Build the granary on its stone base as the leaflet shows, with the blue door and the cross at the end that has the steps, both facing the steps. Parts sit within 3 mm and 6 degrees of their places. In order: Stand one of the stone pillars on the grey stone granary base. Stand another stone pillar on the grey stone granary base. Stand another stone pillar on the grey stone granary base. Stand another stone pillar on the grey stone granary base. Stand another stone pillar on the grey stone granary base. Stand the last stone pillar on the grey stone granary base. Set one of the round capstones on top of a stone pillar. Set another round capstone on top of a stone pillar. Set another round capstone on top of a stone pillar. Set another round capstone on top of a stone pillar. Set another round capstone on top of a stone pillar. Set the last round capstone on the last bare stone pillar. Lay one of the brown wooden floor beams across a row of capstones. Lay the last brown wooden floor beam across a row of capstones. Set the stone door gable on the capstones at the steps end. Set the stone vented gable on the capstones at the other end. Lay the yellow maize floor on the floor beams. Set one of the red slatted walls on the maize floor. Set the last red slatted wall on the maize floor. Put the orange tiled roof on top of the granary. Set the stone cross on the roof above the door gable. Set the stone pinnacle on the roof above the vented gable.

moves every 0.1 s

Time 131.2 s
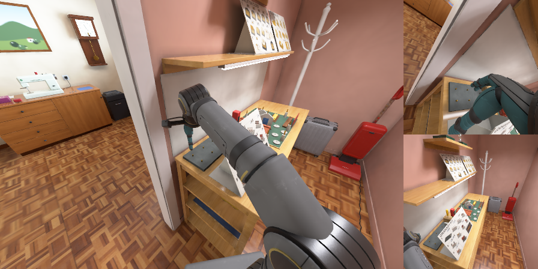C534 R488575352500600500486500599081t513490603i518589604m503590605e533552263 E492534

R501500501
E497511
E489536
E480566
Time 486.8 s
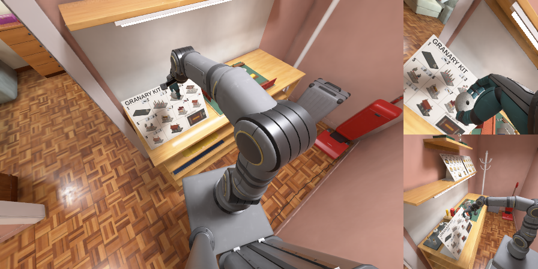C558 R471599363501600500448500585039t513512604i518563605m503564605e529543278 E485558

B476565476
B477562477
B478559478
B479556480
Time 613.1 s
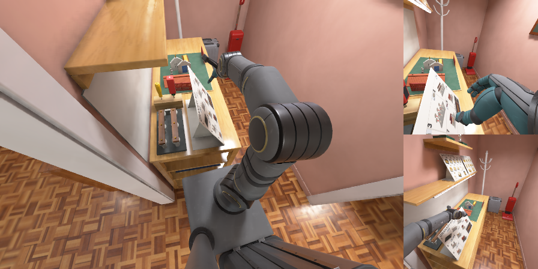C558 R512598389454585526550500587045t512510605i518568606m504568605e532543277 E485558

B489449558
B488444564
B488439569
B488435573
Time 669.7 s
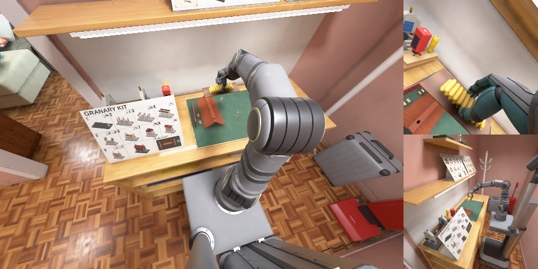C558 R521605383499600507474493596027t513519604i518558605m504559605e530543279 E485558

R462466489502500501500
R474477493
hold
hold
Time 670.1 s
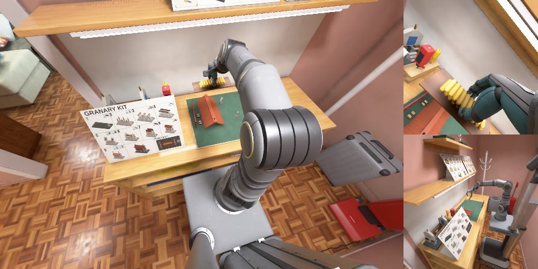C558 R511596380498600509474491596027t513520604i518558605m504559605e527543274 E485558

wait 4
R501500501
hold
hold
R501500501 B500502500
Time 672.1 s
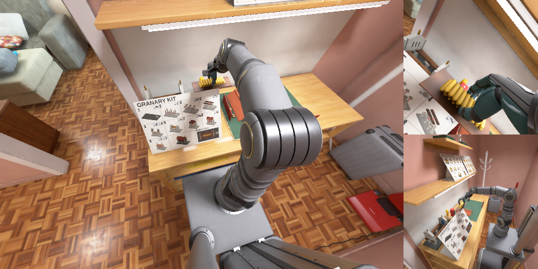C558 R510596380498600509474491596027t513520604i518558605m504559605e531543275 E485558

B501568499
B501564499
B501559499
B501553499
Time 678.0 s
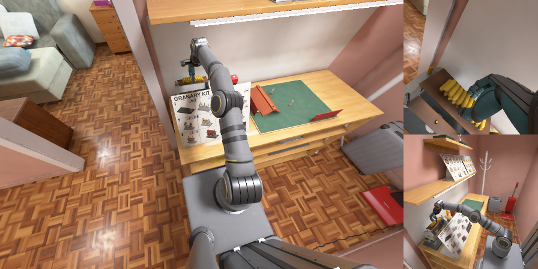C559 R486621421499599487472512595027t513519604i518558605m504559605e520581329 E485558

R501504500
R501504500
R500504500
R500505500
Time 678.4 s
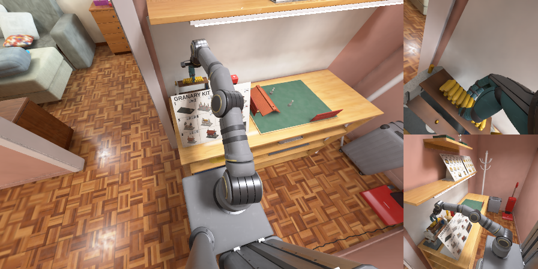C559 R486623421499599487472512595027t513519604i518558605m504559605e520581329 E485558

R501506500
R501506500
hold
hold
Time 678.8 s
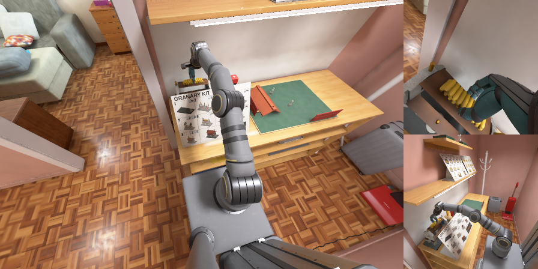C559 R486625421499599487472512595027t513520604i518558605m504559605e521580329 E485558

hold
Rt500511498m500495498
hold
hold
R501502500
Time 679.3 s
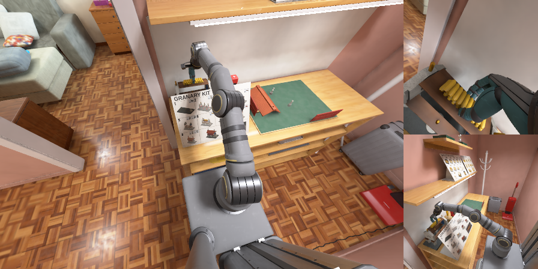C559 R486625421499599487472512595027t512519605i518558605m504558605e521580329 E485558

R501505500499500501500
R502508500
R501510500499499501500
R501512500
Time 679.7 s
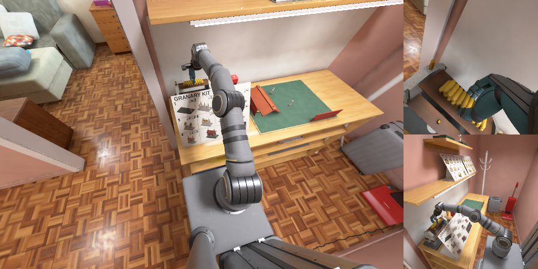C559 R486626421498599486472513595027t512519605i518558605m504558605e521581329 E485558

R501514500
R501518500
R501521500
R501523499
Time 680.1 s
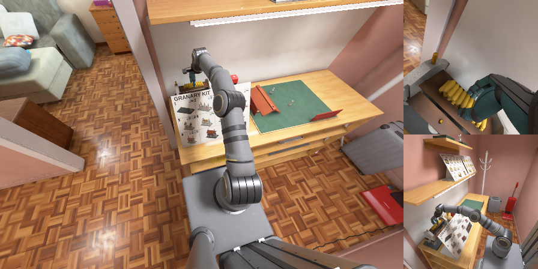C559 R486631421498599486472513595027t512519605i518558605m504558605e522581329 E485558

R500524499
R500525500
R500525500
R501525500
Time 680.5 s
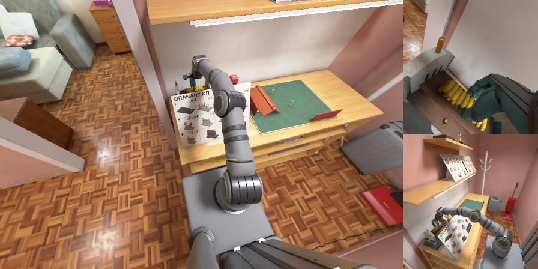C559 R486640421498599486472513595027t512519605i518558605m504558605e523582330 E485558

R501524500
R501522500
R501518500
R501511500
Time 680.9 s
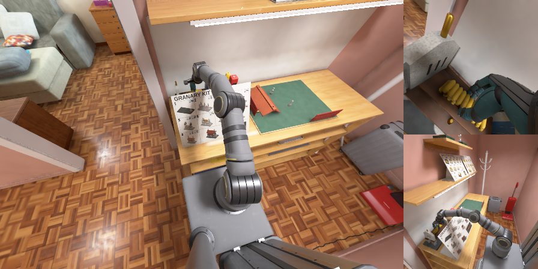C559 R486648421498599486472513595027t512519605i518558605m504558605e523584331 E485558

hold
hold
hold
Rt500510498i500494498m500498499
Rt500503500i500498500m500499500
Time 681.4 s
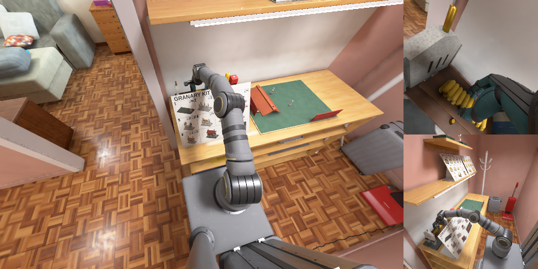C559 R486649421498599486472513595027t512519605i518558605m504558605e523585331 E485558

R501500500t500499500i500501500m500501500
Rt500499500i500501500m500501500
Rt500498500i500502500m500502500
Rt500498500i500502500m500503500
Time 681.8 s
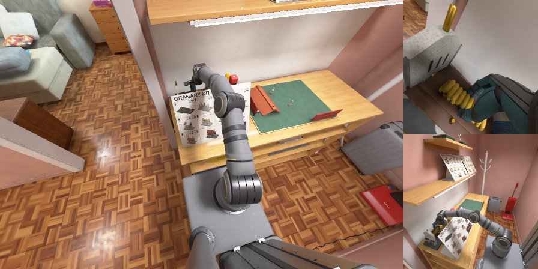C559 R486649421498599486472513595030t512517605i518559605m504560605e523585331 E485558

Rt500495500i500507500m500506500
Rt500494500i500508500m500507501
hold
Rm500503500
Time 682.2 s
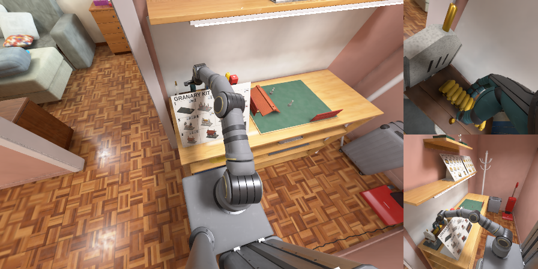C559 R486649421498599486472513595043t512511605i518567606m504567606e523585331 E485558

hold
hold
R500498500
R500489500
R500476499500498500500
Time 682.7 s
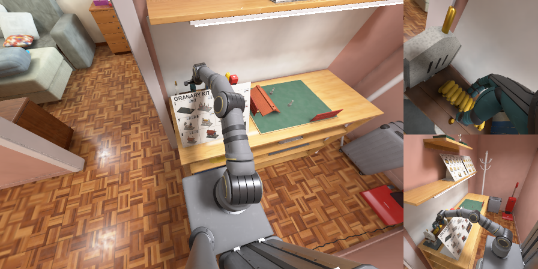C559 R486648421498599486472513595045t512510605i518568606m504568605e523585331 E485558

R502460496501493500500
R504447491502488501500
R506442484503482501500
R508441478503478501500
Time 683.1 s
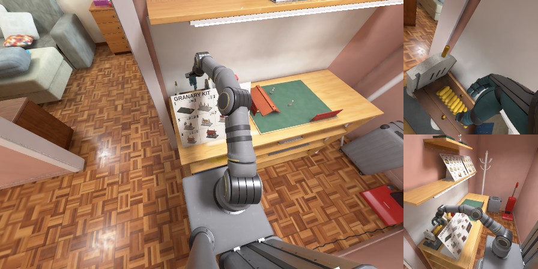C559 R487632418499599488459511591045t512510605i518568606m504568605e526578328 E485558

R511446472504476501500
R512450468504475501500e532468477
R514454464504475502500
R515456461503475502500
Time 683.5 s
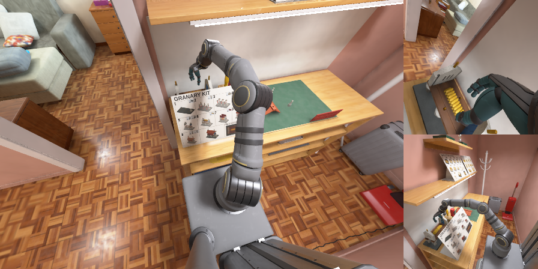C559 R490618410501600492439506579045t512510605i518568606m504568605e535567321 E485558

R516457458503475502500
R516457456503476502500
R515460458502479502500
R514465463501483502500
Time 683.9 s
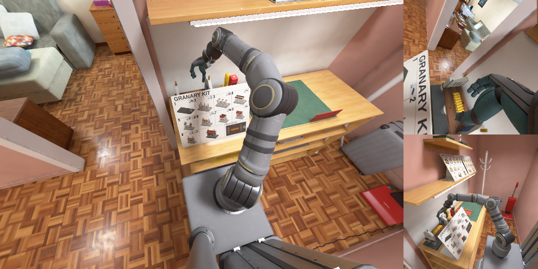C558 R496603395500600497419502559045t512510605i518568606m504568605e543559311 E485558

R510476474500488502500
hold
hold
hold
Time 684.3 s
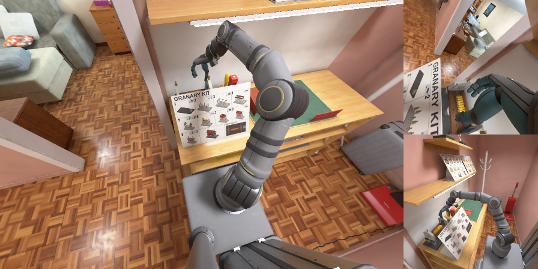C559 R497598390499600497415500552045t512510605i518568606m504568605e546556306 E485558

R500500500500500500500
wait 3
B500498500
B500490500
B500479500
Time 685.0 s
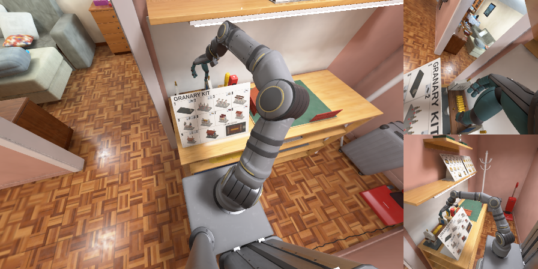C558 R498598390499600497415501552045t512510605i518568606m504568605e547556306 E485558

B499468500
B499458501
B499449501
B499442501
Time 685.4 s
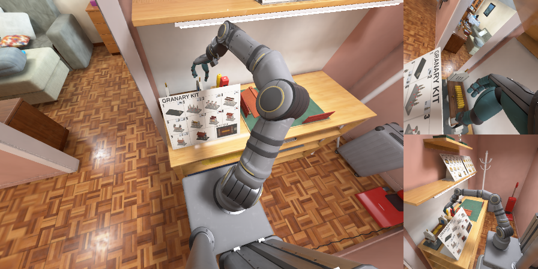C558 R498598390499600497415500552045t512510605i518568606m504568605e546556306 E485558

B499437500
B499433501
B499430501
B499430501
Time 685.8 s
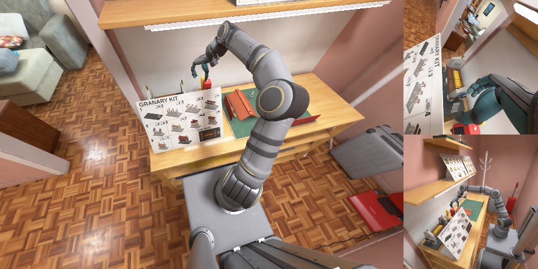C558 R497599390499600497415500552045t512510605i518568606m504568605e546556306 E485558

B499432500
B499436500
B499442501
B499449501
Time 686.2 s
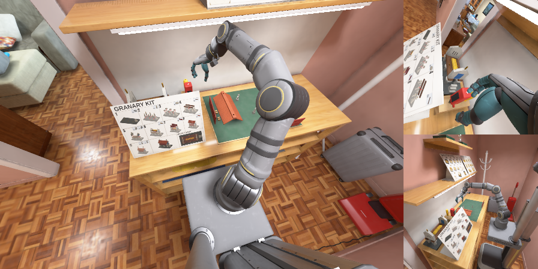C559 R497599390499600497415500552045t512510605i518568606m504568605e545556306 E485558

B499457501
B499467500
B500479500
B500490500
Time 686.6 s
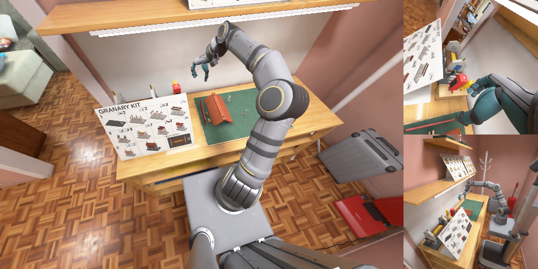C559 R497599390498600497415500552045t512510605i518568606m504568605e545556306 E485558

hold
hold
hold
hold
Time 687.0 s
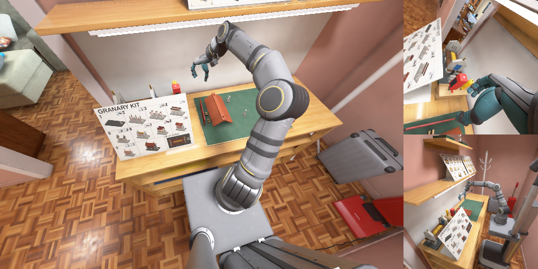C558 R497599390499600497415500552045t512510605i518568606m504568605e546556306 E485558

R502513505500496501500t500503500i500498500m500499500
R503527509501491501500t500508500i500493500m500493500
R505541512502485502500t500513500i500488500m500488500
R505547513502481503500t500506500i500494500m500494501
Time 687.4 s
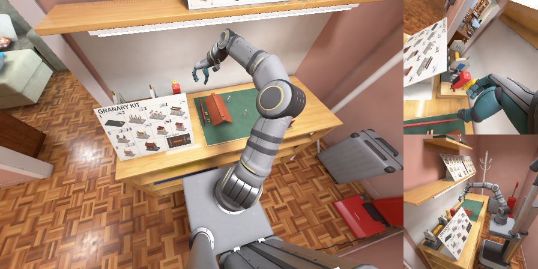C558 R498605392498600498411499546033t512517605i518562606m504562605e548559310 E485558

R505550511503478503500t501506499i500496499m500499500
R504550510502477504500t500502500i500497500m500498500
R503549507502477504500t500503499m500498499
R503549506502477504500t500506498i499495499m500496499
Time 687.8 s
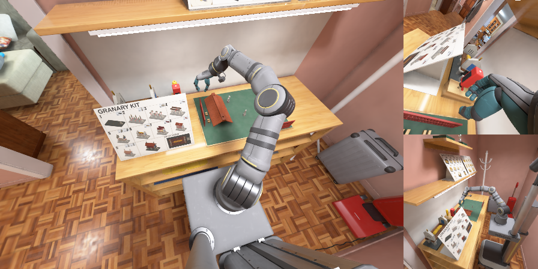C559 R499623396494600499402494520022t513522604i518556606m504558605e551570319 E485558

R502549504502477504500t500502500i500498500m500498500
R502550503502477504500t500501500i500498500m500499500
R501550502501478504500t500504499i500496499m500499500
R501549501501481503500t500499500i500499500
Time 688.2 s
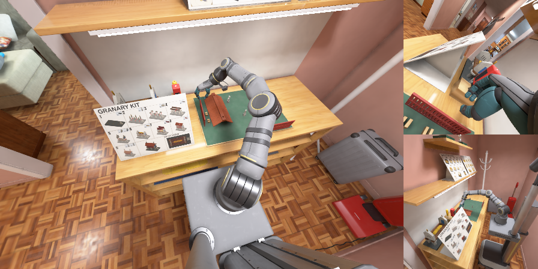C559 R500638397489599499401489495016t513526604i518552605m504556605e552583326 E485558

R500543500501485502500i500502500m500499500
R500535500500490501500t500497501i500503501
R500525500500494501500
R500517500
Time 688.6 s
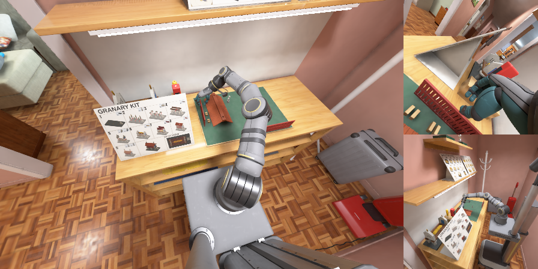C559 R500650397488599498402488483019t513524604i518555606m504555605e549592330 E485558

R501510500
R501505500
hold
R500501500
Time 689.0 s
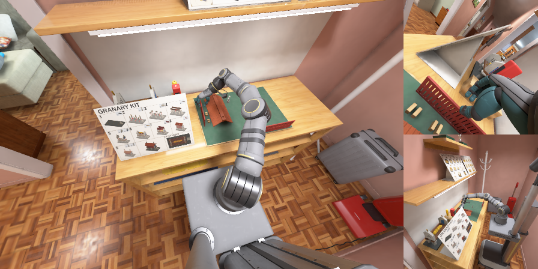C559 R500652397488599498402488483019t513523604i518555606m504555605e549594331 E485558

hold
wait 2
R501510500
R501520501
R501530501
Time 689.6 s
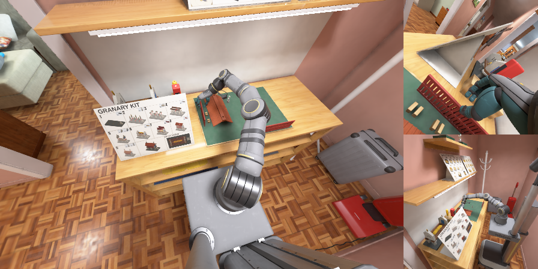C559 R500653397488599498402488483019t513523604i518555606m504555605e549595331 E485558

R501534501
R501532501
R501526500
R500517500
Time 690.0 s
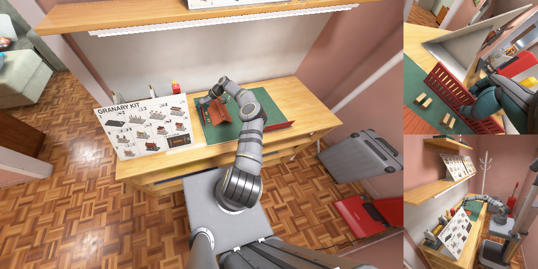C559 R500663397488599498402487483019t513523604i518555606m504555605e548600332 E485558

R500509500
hold
hold
hold
Rt500503500i500496500m500498500
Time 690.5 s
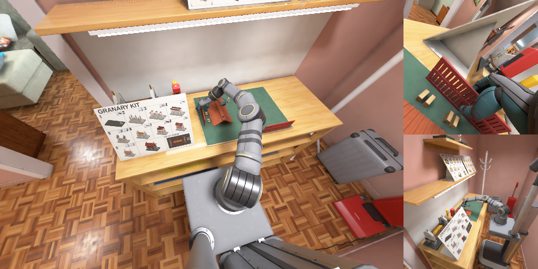C559 R500666397488599498402488483019t513523604i518555606m504555605e548602333 E485558

Rt500505500i500494500m500496500
Ri500494500m500496500
Rt500504500i500494499m500496500
Rt500504500i500494499m500496500
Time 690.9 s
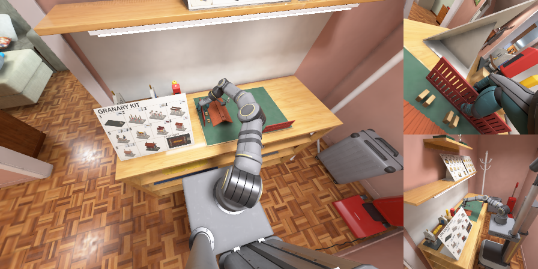C559 R500666397488599498402488483011t513528604i518550606m504552605e548602333 E485558

Rt500504500i500494500m500496500
Rt500504500m500496500
Rt500499500i499500500m500495500
Rt500499500i500501499
